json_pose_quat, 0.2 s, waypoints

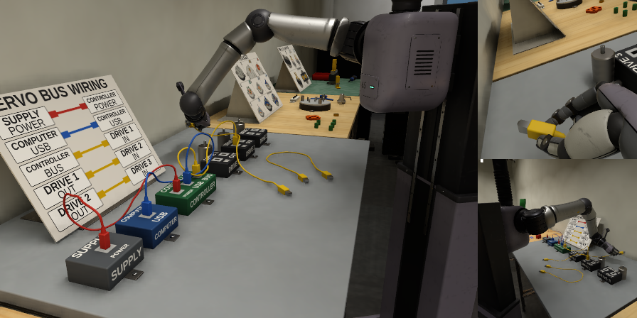R 513 -462 894, 44 -73 -53, -89 -40 -20, 2, tips 12 29 104, 14 49 105, 6 38 53, -8 36 47. Base. Camera 598 886 1209, -17 -93 -31, -98 18 0
{"arm": {"position": [0.513, -0.462, 0.894], "rotation": [0.186, 0.706, -0.514, 0.450], "gripper": 0.002, "thumb": [0.012, 0.029, 0.104], "index": [0.014, 0.049, 0.105], "middle": [0.006, 0.038, 0.053], "ring": [-0.008, 0.036, 0.047]}, "base": [0.000, 0.000, 0.000]}

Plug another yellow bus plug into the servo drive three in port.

{"arm": {"position": [0.510, -0.461, 0.911], "rotation": [0.195, 0.595, -0.586, 0.514], "gripper": 0.000, "thumb": [0.015, 0.049, 0.096], "index": [0.018, 0.027, 0.095], "middle": [0.005, 0.038, 0.053], "ring": [-0.008, 0.034, 0.048]}, "base": [0.000, 0.001, 0.000]}
